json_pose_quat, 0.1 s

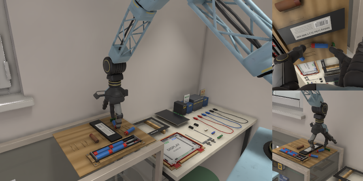R 745 16 45, 3 -1 -100, 90 -43 3, 78, tips 0 -52 176, 30 125 157, 0 49 178, -30 125 157. Camera 106 544 465, 65 -69 -31, -73 -69 1
{"arm": {"position": [0.745, 0.016, 0.045], "rotation": [0.013, 0.845, 0.535, 0.009], "gripper": 0.078, "thumb": [0.000, -0.052, 0.176], "index": [0.030, 0.125, 0.157], "middle": [0.000, 0.049, 0.178], "ring": [-0.030, 0.125, 0.157]}}

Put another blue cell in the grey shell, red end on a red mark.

{"arm": {"position": [0.745, 0.015, 0.039]}}
